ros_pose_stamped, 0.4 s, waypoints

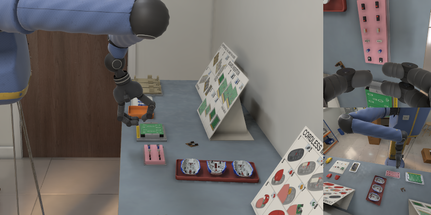R 592 -101 909, 39 10 -92, -90 24 -36, 12, tips 0 -18 159, 15 16 160, -15 16 160. Base. Camera 328 -2058 1554, 17 94 -29, 99 -17 2
pose: {position: {x: 0.5921, y: -0.1008, z: 0.9089}, orientation: {x: -0.612, y: 0.764, z: -0.083, w: 0.188}}
gripper: {position: 0.0119}
thumb: {thumb_x: 0.0000, thumb_y: -0.0182, thumb_z: 0.1586}
index: {index_x: 0.0152, index_y: 0.0161, index_z: 0.1601}
middle: {middle_x: -0.0152, middle_y: 0.0162, middle_z: 0.1601}
base: {forward: 0.0000, left: 0.0000, turn_left: 0.000}

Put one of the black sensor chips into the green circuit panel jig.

pose: {position: {x: 0.5939, y: -0.0760, z: 0.8994}, orientation: {x: -0.672, y: 0.713, z: -0.087, w: 0.182}}
gripper: {position: 0.0120}
thumb: {thumb_x: 0.0000, thumb_y: -0.0178, thumb_z: 0.1587}
index: {index_x: 0.0152, index_y: 0.0166, index_z: 0.1605}
middle: {middle_x: -0.0152, middle_y: 0.0166, middle_z: 0.1605}
base: {forward: 0.0000, left: 0.0000, turn_left: 0.001}
